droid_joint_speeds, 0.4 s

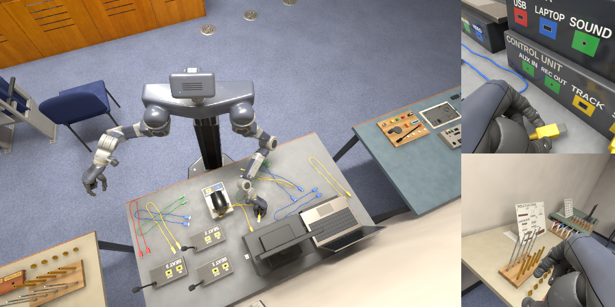R joints 91 68 -44 121 49 -92 53, 412 -470 429, 47 -3 -88, 61 -72 34, 16, tips 15 25 125, 15 69 126, 7 44 74, -10 40 66, -21 39 59. L joints 87 33 -119 95 -23 -70 140, 479 312 24, 61 -9 -79, -14 -99 0, 3, tips 15 -34 124, 16 -60 125, 7 -44 66, -10 -40 58, -21 -40 53. Torso joints 664. Base. Camera 734 128 1477, -43 1 -90, 4 100 0

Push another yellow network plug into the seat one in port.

[0.00, 0.00, -0.01, 0.00, -0.01, 0.00, 0.00, 0.83, 0.000, 0.000, 0.000, 0.000, 0.000, 0.000, 0.000, 0.000, 0.000, 0.000, 0.000, 0.000, 0.000, 0.000, 0.000, -0.71, 0.10, 0.85, 0.45, 0.51, -0.75, -0.83, 1.00, 0.001, -0.002, -0.001, 0.000, 0.000, 0.000, 0.000, -0.003, -0.005, -0.002, -0.002, -0.002, -0.001, -0.003, -0.003, 0.001, 0.000, 0.000, 0.000]
